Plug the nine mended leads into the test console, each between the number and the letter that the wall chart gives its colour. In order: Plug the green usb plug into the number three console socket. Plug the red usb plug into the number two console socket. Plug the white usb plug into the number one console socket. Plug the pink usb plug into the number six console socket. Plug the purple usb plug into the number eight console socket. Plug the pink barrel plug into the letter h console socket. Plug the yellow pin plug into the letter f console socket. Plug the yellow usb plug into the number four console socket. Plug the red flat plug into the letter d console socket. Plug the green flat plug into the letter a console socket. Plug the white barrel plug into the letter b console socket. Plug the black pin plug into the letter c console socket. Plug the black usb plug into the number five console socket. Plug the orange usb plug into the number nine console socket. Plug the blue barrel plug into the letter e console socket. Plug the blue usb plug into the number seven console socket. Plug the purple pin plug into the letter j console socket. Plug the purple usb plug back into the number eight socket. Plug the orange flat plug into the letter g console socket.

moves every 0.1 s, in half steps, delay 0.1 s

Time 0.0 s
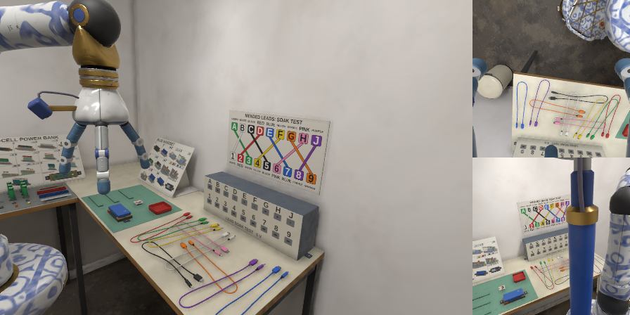C513 R443534359499600500458500591142t500418647i571541647m429541647e364486369

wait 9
R500500500500502500500
R500500500500512500500t500506500i495497500m505497500
R502500499500524500500t500512500i490494500m510494500
R501500497500538500500t500511500i490494500m510494500
R503500497500550500500t500509499i491495499m509495499
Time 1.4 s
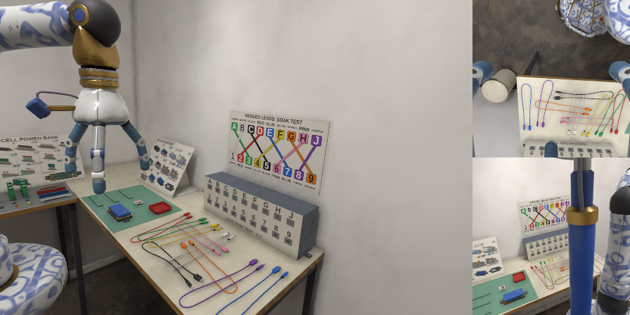C513 R443534359499600500474500596126t500429647i562535647m438535647e365486369

R503500497500558500500t500506500i491495500m509495500
R503500497500562500500t500505500i490495500m510495500
R501500497502564499500t500506500i490494500m510494500
R500500496502564499500t500507500i490494500m510494500
R500500496500564500500t500508500i490494500m510494500
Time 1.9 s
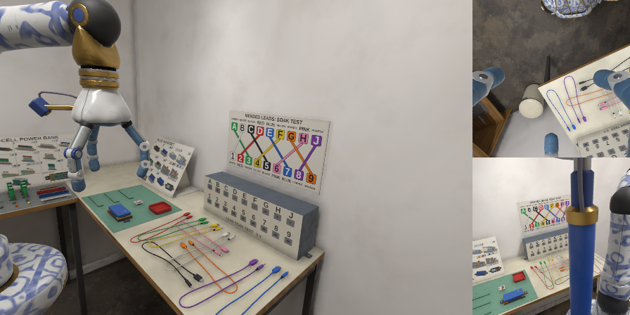C513 R444534358500600501530499595098t500439647i548528647m452527647e365486369

R500500496500564500500t500508500i490494499m510494499
R501500497500564500500t500508500i490494495m510494495
R499500496500564500500t500508500i490494491m510494491
R499500496500564500500t500509500i489494487m511494487
R499500496502562499500t500510496i490494490m510494490
